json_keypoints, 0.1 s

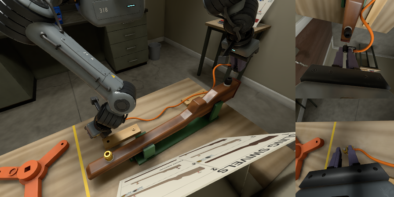R 402 -305 40, -51 -37 -78, -34 92 -21, 23. L 570 266 244, 0 50 -87, -100 0 0, 15. Camera 813 -254 528, -65 33 -68, 50 87 -5
{"right": {"points": [462.5, -260.7, 133.8, 409.3, -325.0, 44.9, 394.4, -285.2, 35.7]}, "left": {"points": [569.6, 206.5, 347.7, 551.8, 266.2, 243.6, 587.2, 266.4, 243.7]}}

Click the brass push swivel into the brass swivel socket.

{"right": {"points": [457.6, -265.7, 125.5, 404.3, -329.7, 36.4, 389.5, -289.9, 27.3]}, "left": {"points": [569.5, 206.5, 347.9, 559.5, 266.3, 243.9, 579.5, 266.4, 243.9]}}
